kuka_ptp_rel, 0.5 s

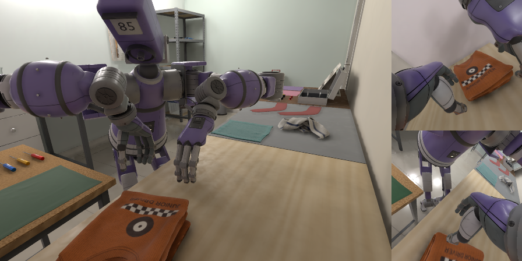R joints 141 56 -98 125 124 -78 -65, 363 -143 135, 14 -16 -98, -63 75 -21, 61, tips 15 9 125, 21 85 126, 4 85 125, -13 86 122. L joints 126 38 -87 123 61 -55 45, 484 -35 136, 12 -14 -98, -64 74 -18, 61, tips 15 -9 124, 21 -85 126, 4 -85 126, -13 -86 122. Torso joints 302. Base. Camera 919 -247 418, -83 45 -34, 48 88 -2

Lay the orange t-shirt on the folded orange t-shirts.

R: PTP_REL {A1 5.89, A2 -1.15, A3 1.75, A4 -2.09, A5 4.82, A6 -2.55, A7 5.32}
R: GRIP(79.6)
R: SET_thumb({thumb_x 0.0, thumb_y -3.6, thumb_z 0.1})
R: SET_index({index_x 0.0, index_y 2.8, index_z 0.1})
R: SET_middle({middle_x 0.0, middle_y 3.6, middle_z 0.1})
R: SET_ring({ring_x 0.0, ring_y 2.9, ring_z 0.1})
L: PTP_REL {A1 6.58, A2 -0.49, A3 3.50, A4 -7.01, A5 17.62, A6 -4.09, A7 -13.53}
L: GRIP(80.0)
L: SET_thumb({thumb_x 0.0, thumb_y 3.6, thumb_z 0.1})
L: SET_index({index_x 0.0, index_y -2.8, index_z 0.1})
L: SET_middle({middle_x 0.0, middle_y -3.6, middle_z 0.1})
L: SET_ring({ring_x 0.0, ring_y -2.9, ring_z 0.1})
